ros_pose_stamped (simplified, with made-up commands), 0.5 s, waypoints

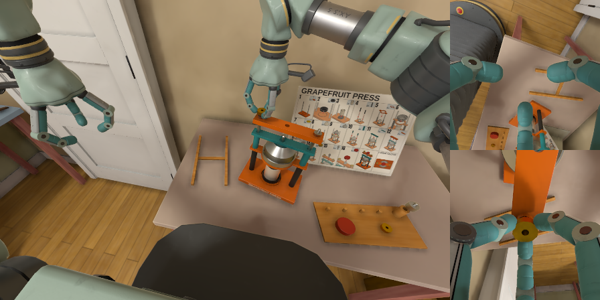R 551 -1 301, 0 0 -100, -78 63 0, 22, tips 0 -19 146, 17 9 146, -17 10 146. L 333 372 339, 1 0 -100, 64 77 0, 50, tips 0 33 133, 28 -16 134, -28 -16 134. Base. Camera 104 18 600, 67 13 -73, 20 -98 0
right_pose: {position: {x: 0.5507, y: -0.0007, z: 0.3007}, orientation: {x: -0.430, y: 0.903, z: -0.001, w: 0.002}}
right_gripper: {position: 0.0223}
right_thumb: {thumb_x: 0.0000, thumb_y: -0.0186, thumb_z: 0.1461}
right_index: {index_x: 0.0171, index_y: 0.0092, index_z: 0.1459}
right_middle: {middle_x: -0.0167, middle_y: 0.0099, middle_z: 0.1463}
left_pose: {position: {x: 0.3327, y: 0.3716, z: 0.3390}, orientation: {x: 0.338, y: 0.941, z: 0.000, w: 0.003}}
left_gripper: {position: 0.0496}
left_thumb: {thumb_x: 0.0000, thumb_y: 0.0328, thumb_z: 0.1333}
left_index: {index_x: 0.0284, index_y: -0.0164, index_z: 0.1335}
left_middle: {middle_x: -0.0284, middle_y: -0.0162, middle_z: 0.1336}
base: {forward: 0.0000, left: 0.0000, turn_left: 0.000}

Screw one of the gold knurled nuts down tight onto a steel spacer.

right_pose: {position: {x: 0.5502, y: -0.0008, z: 0.3006}, orientation: {x: 0.192, y: 0.981, z: -0.003, w: 0.000}}
right_gripper: {position: 0.0077}
right_thumb: {thumb_x: 0.0010, thumb_y: -0.0062, thumb_z: 0.1402}
right_index: {index_x: 0.0012, index_y: 0.0022, index_z: 0.1370}
right_middle: {middle_x: -0.0022, middle_y: -0.0005, middle_z: 0.1383}
left_pose: {position: {x: 0.3328, y: 0.3715, z: 0.3392}, orientation: {x: 0.338, y: 0.941, z: 0.000, w: 0.003}}
left_gripper: {position: 0.0497}
left_thumb: {thumb_x: 0.0000, thumb_y: 0.0329, thumb_z: 0.1333}
left_index: {index_x: 0.0287, index_y: -0.0164, index_z: 0.1336}
left_middle: {middle_x: -0.0280, middle_y: -0.0165, middle_z: 0.1336}
base: {forward: -0.0001, left: 0.0002, turn_left: 0.000}
